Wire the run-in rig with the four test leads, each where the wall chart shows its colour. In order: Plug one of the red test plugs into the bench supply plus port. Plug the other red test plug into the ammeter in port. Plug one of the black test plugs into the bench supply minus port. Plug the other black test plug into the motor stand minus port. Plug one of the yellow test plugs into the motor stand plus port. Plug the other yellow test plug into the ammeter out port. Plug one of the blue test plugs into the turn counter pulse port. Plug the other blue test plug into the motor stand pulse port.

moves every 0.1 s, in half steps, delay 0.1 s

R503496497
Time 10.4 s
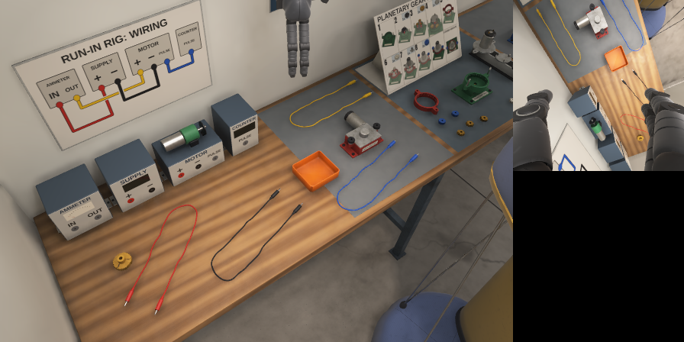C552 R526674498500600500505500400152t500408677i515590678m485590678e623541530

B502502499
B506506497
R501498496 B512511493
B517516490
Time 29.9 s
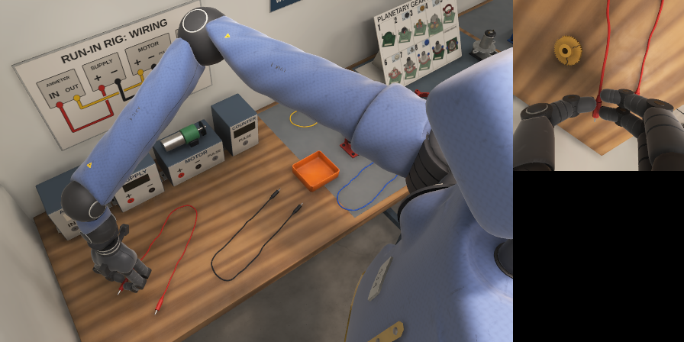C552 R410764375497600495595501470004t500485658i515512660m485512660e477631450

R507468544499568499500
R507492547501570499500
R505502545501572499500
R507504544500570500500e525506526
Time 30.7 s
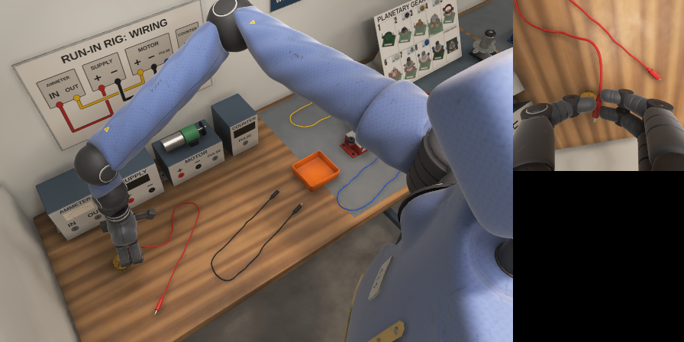C552 R413760395494600499521500402004t500485659i515512660m485512660e491634463

R508502545500570500500e521510519
R505502542500570500500
R508502545501570499500
R505496545501570501500
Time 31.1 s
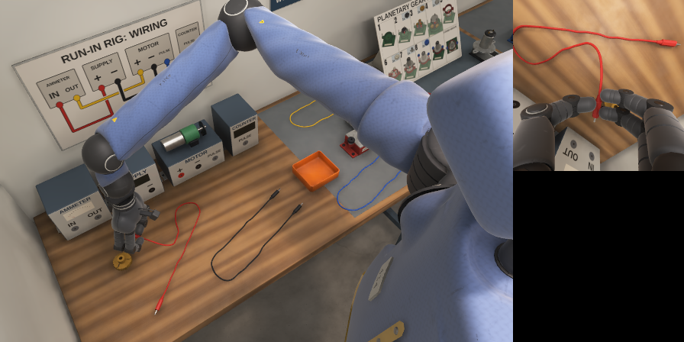C552 R414761406494600502469500405004t500485659i515512660m485512660e496637468

R507504544501570501500e518514513
R504508547500564500500
R493524549501548499500
R483544554503532500500
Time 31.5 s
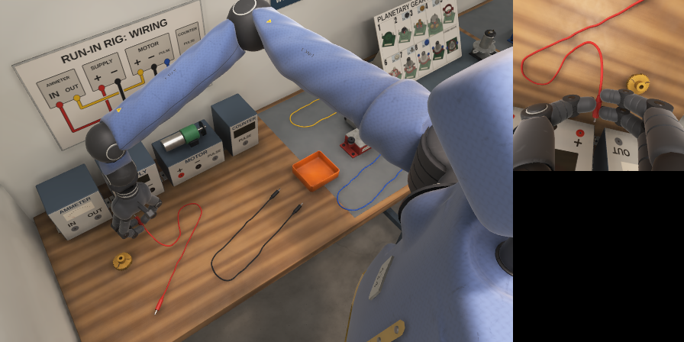C552 R415763417496600504427500432004t500485659i515512660m485512660e501639471

R473548552501516501500
R470542546
R474524539
R481510530
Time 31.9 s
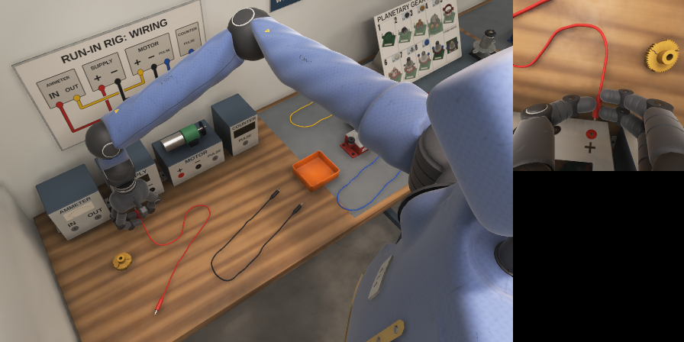C552 R409773429497600505420500440004t500485659i515512660m485512660e500645470

R490500515
hold
hold
R501496499
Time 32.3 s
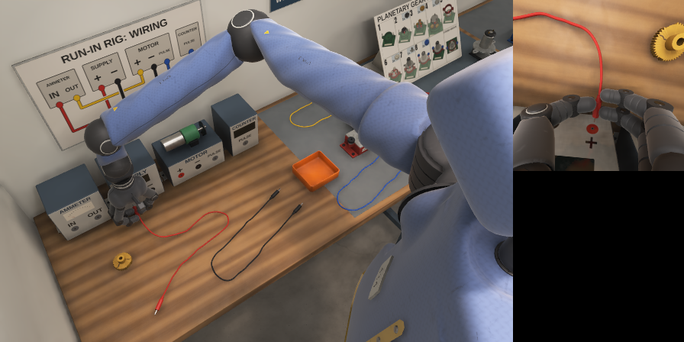C552 R407774432496600505420500440004t500485659i515512660m485512660e500646470

R501496499
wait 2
R500496500
R499496504e499494499
R499496507500498500500e499498499
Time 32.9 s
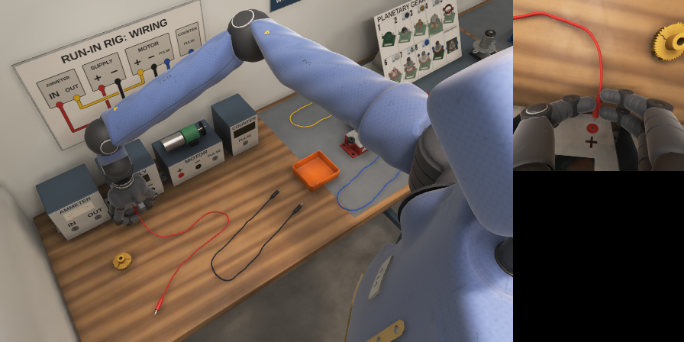C552 R407774432496600506420500440004t500485659i515512660m485512660e500646470

R497496506e499500499
R497498506501498501500e499504499
R497496506
R499496504
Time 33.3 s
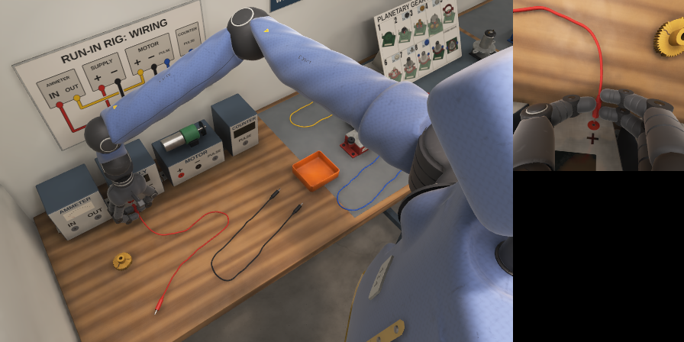C552 R406774434496600506421500438004t500485659i515512660m485512660e500645470

R497496503
R494496506
R496496507
R496496507t500504499i500497499
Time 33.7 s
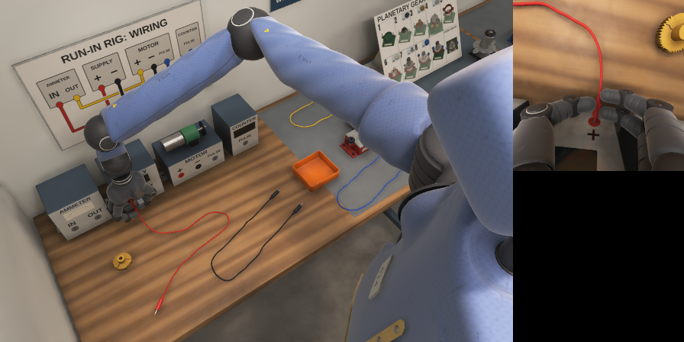C552 R405774436496600506421500438004t500485659i515512660m485512660e500645470

R494496508
R493496510t500504498
R494496508t500505497i500497498m500496498
R494496508i500496498
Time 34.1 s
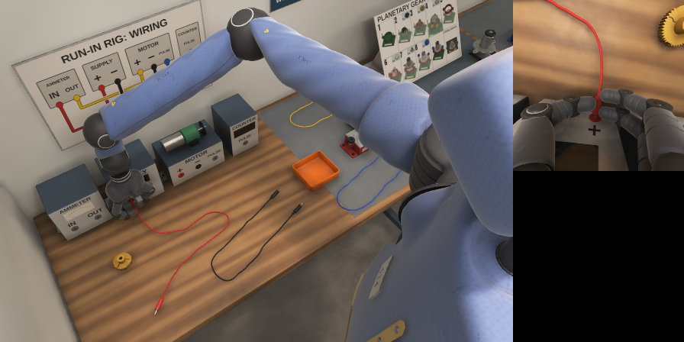C552 R404774438496600506421500438004t500485659i515511660m485512660e500645470

R493496510
R493496513t500506496i500495497
R491496514
R489496517t500507496i500494497m500495497
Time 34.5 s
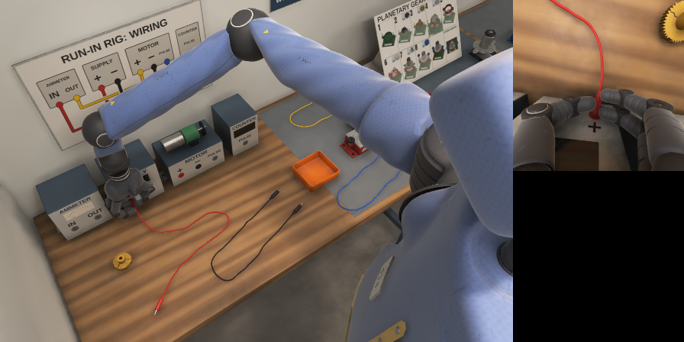C552 R403774439496600506421500438004t500485659i515512660m485511660e499645470

R487496521
R500498500500500500500t500508495i500493497m500494497
R501496499
Rt500509495i500493497m500493497
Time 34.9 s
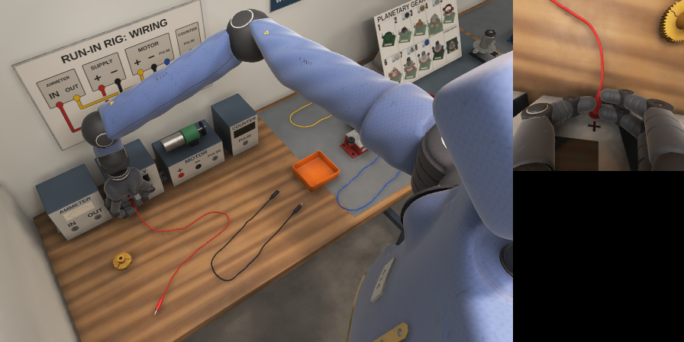C552 R403774439496600505422500438004t500485660i515511660m485511660e499646470

hold
Rt500510494i500492496m500493496
hold
Rm500492496
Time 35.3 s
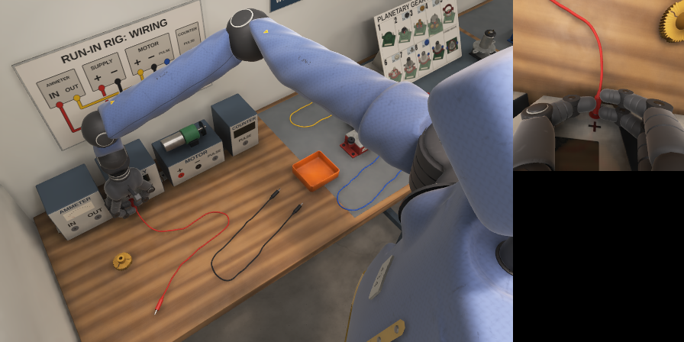C552 R403774439496600505421500438004t500485660i515511660m485511660e499645470

Rt500505497i500496498m500496498
R503496497t500499500i500501500m500501500
Rt500498500i500502500m500502500
Rt500497500i500503500m500503500
R504498496500502500500t500496500i500504500m500504500
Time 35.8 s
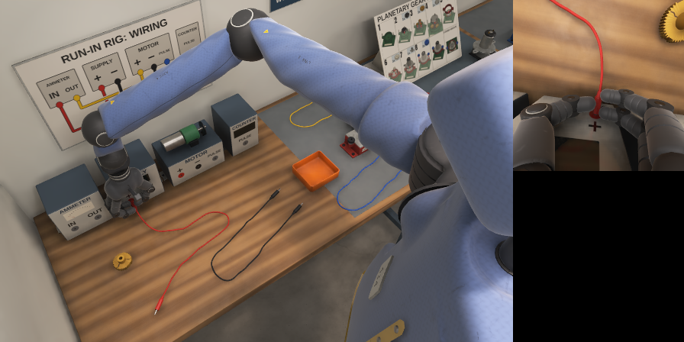C552 R403774439496600505421500438006t500484659i515512660m485512660e500645470

R506500494496504499500t500495500i500508500m500507500
R507502493496504499500i500506500
R507502493499502499500t500498499
R506500494
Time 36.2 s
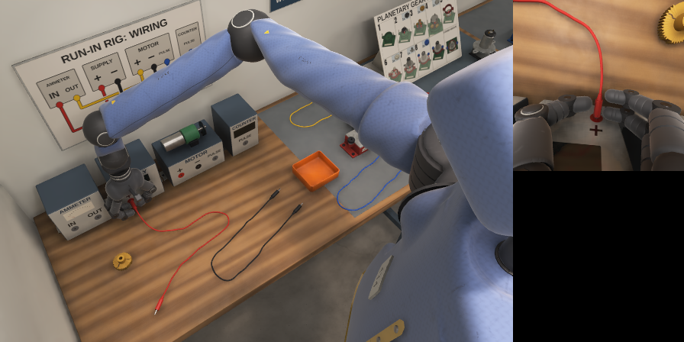C552 R404775438497600503420499440018t500479659i515519660m485519660e500646470

hold
Rt500507500i500495500m500495500
hold
Ri500495500m500495500
